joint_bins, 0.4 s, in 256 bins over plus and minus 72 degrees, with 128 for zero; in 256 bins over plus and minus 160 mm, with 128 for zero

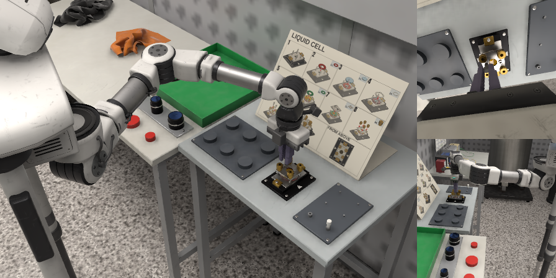R joints -43 98 92 96 83 87 113, 771 -42 81, 0 1 -100, 26 -97 -1, 10. Torso joints 591. Base. Camera 188 -878 1006, 30 70 -64, 91 -42 -4

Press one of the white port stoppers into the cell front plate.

128 127 129 128 129 127 128 0 128 128 128 128
